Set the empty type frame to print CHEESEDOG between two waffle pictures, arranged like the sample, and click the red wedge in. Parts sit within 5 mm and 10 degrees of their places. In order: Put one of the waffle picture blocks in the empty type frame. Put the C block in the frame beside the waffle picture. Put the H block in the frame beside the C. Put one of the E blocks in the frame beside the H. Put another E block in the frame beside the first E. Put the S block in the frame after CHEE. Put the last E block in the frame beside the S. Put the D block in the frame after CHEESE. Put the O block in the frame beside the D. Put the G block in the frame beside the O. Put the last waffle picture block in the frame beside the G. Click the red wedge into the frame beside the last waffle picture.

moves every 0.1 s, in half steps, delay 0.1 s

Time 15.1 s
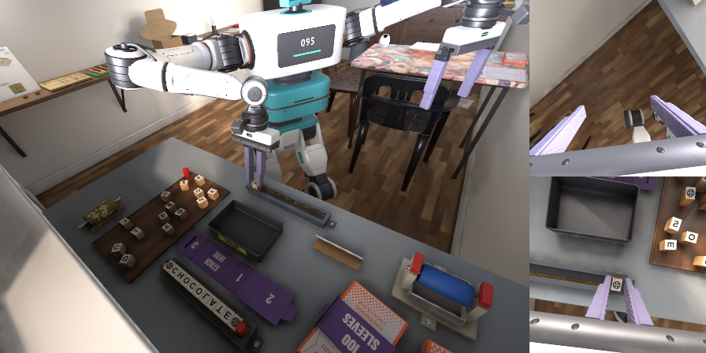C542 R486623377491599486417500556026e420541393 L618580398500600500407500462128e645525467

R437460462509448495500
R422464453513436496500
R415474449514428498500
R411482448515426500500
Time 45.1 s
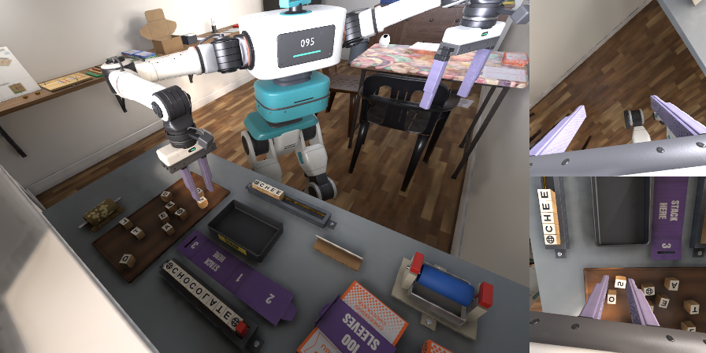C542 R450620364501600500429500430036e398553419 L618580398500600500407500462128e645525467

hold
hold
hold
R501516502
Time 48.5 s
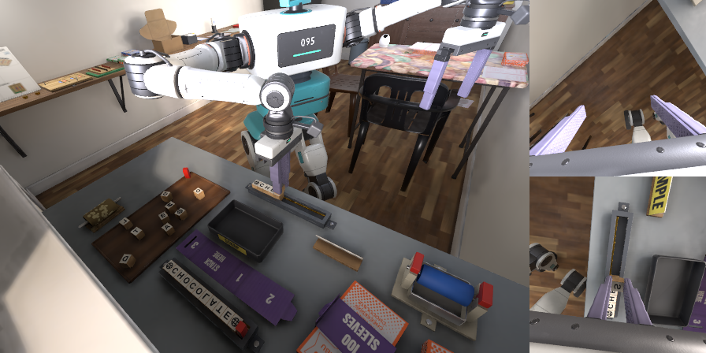C542 R507618363499600501440500420023e434544384 L618580398500600500408500462128e645524467

R512504499499498498500e505502496
R502502499e498500501
hold
hold
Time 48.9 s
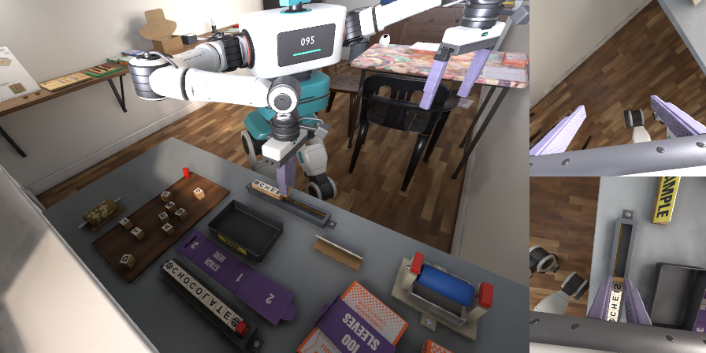C542 R509619363500600500440500420023e437544382 L618580398500600500407500462128e645524467

R498514499500502500500
R498526499
R498526501
R500520500
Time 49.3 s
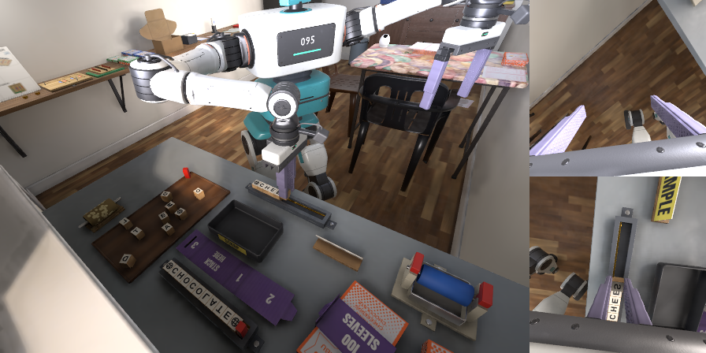C542 R509623362500600500440501420023e437546382 L618580398500600500407500462128e645524467

R499516498
R498512499
R496512501
R495512504
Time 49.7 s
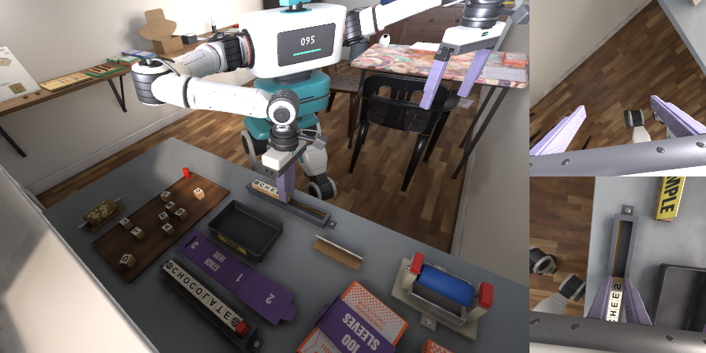C542 R509626362500600500440501420023e437547382 L618580398500600500407500462128e645524467

R497510503
R498504501
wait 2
R500502500500500500510
R500502500500500500509
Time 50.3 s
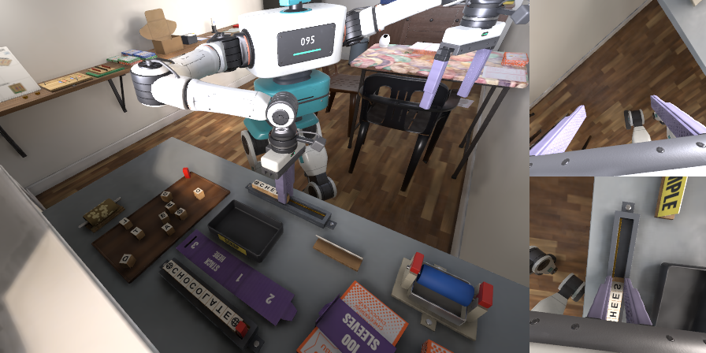C542 R508627363500600500440501420023e436548382 L618580398500600500407500462128e645524467

hold
hold
R500494500
R500486500
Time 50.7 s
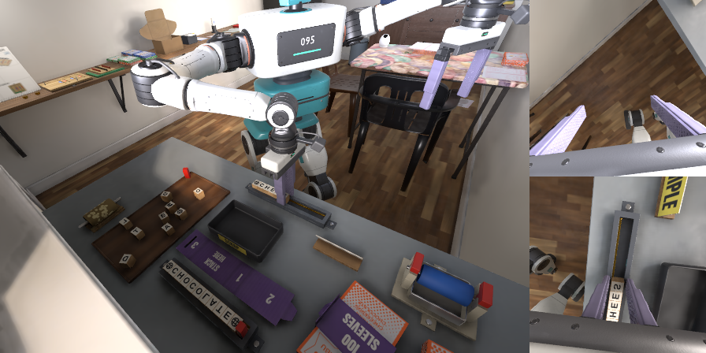C542 R508628363500600500440501420032e436548382 L618580398500600500407500462128e645524467

R491474498498496501500
R478462496500490500500
R452454493500478500504
R421454491500464500500
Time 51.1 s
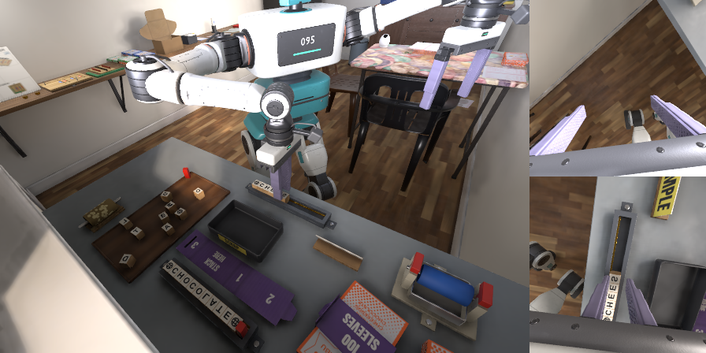C542 R506622362500600500443500418032e434546384 L618580398500600500407500462128e645524467

R397460488500454500500
R385470485501448502500
R381482484501446502500
R377494485501444502500
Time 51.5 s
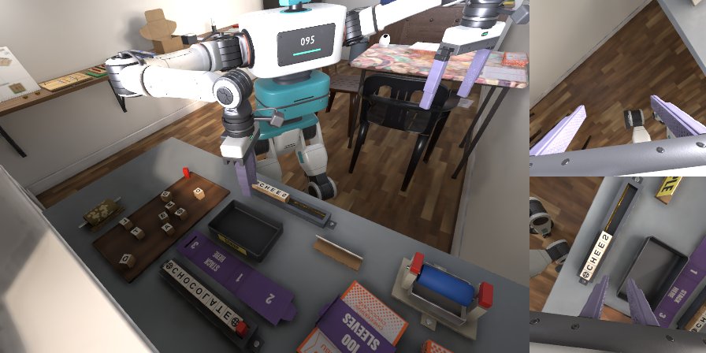C542 R481613359501600500478500402036e418546395 L618580398500600500407500462128e645524467

R377500485501444502500
R377504485501444502500
R379508484501444502500
R379516484501444502500
